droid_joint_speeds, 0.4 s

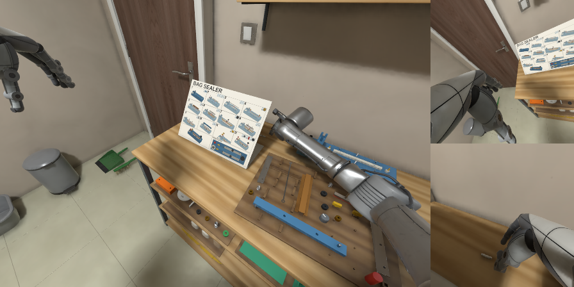R joints 52 36 -43 71 30 -54 80, 870 -245 51, 26 39 -88, 88 -48 5, 6, tips 17 35 122, 19 67 124, 7 47 80, -11 43 71. L joints 54 112 -19 131 102 -76 48, 473 400 413, 0 0 -100, -100 0 0, 104, tips 9 10 133, 25 -112 135, 6 -113 135, -11 -113 131. Torso joints 661. Base. Camera 140 6 569, 76 4 -65, 6 -100 0

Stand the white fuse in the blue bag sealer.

[-0.02, -0.13, 0.02, -0.13, -0.10, 0.13, 0.15, 0.94, 0.000, 0.000, 0.000, 0.000, 0.000, 0.000, 0.000, 0.000, 0.000, 0.000, 0.000, 0.000, 0.00, 0.00, 0.00, 0.00, 0.00, 0.00, 0.00, 0.00, 0.000, 0.000, 0.000, 0.000, 0.000, 0.000, 0.000, 0.000, 0.000, 0.000, 0.000, 0.000, 0.001, 0.000, 0.000, 0.000]
